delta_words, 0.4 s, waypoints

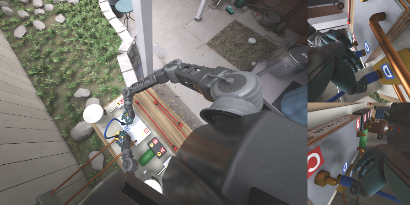R -217 779 112, -62 51 -60, 71 3 -70, 34, tips 15 22 124, 24 72 125, 6 71 125, -10 40 65. L -248 776 -7, -83 48 28, -37 -11 -92, 34, tips 15 -22 124, 23 -71 126, 6 -71 125, -10 -41 66. Base. Camera 901, 0 95 31, 100 0 0

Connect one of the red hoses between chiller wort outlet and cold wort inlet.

R right 26 up 12 away 30 tipaway 21 ccw 16 tipright 1 close 1t500500500i500500500m500500500r500500500 L right 61 up 11 near 11 tipnear 10 cw 4 tipright 16 close 1t500500500i500500500m500501500r500501500 B500500500
